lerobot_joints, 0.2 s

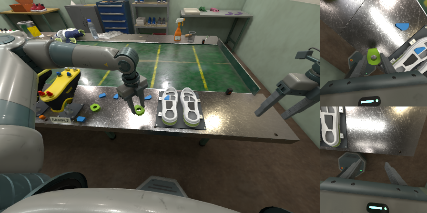R joints -45 110 58 126 -72 91 -129, 441 -393 207, 0 0 -100, 0 -100 0, 88. L joints 99 43 -96 128 -85 86 -40, 471 175 111, 0 1 -100, 83 -56 -1, 50. Torso joints 713. Base. Head 8 49. Camera 131 10 548, 64 9 -76, 14 -99 0
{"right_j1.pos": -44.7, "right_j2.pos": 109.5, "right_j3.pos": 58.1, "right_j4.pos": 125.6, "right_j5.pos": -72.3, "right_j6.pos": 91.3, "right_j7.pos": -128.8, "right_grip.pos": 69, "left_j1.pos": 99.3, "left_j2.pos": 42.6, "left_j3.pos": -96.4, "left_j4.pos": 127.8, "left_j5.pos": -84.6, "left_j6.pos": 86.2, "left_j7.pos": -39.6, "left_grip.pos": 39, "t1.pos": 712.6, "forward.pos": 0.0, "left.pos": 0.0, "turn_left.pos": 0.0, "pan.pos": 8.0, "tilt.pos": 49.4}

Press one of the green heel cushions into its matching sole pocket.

{"right_j1.pos": -44.8, "right_j2.pos": 109.4, "right_j3.pos": 58.1, "right_j4.pos": 125.7, "right_j5.pos": -72.4, "right_j6.pos": 91.2, "right_j7.pos": -128.8, "right_grip.pos": 69, "left_j1.pos": 98.0, "left_j2.pos": 30.9, "left_j3.pos": -94.8, "left_j4.pos": 121.8, "left_j5.pos": -84.6, "left_j6.pos": 85.8, "left_j7.pos": -58.2, "left_grip.pos": 31, "t1.pos": 713.1, "forward.pos": -0.1, "left.pos": -0.2, "turn_left.pos": 0.0, "pan.pos": 7.9, "tilt.pos": 49.4}
